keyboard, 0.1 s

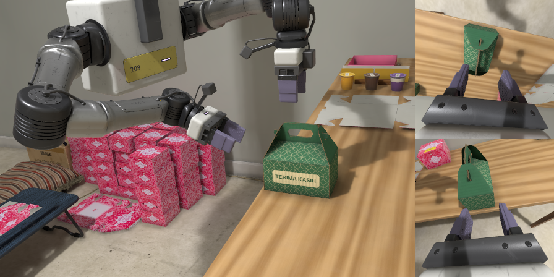R 23 389 938, 82 43 -39, -43 0 -90, 54. L 163 281 920, 0 100 0, 43 0 90, 60. Base. Camera 1282, -4 38 93, 99 10 0

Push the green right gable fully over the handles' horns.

R> a7 r1 w1 z6 L> d1 r9 w3
